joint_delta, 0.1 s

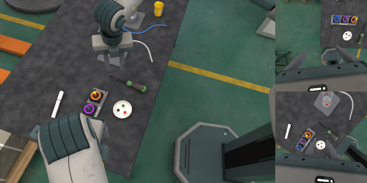R joints 99 30 -103 91 -85 80 -48, 670 -157 209, 5 0 -100, -95 -31 -5, 40. L joints 104 37 -97 96 -79 91 -122, 633 201 289, 0 0 -100, 0 -100 0, 128. Torso joints 793. Camera 517 251 846, 7 -44 -89, -99 -15 0

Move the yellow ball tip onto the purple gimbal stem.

R446413490345475457606500
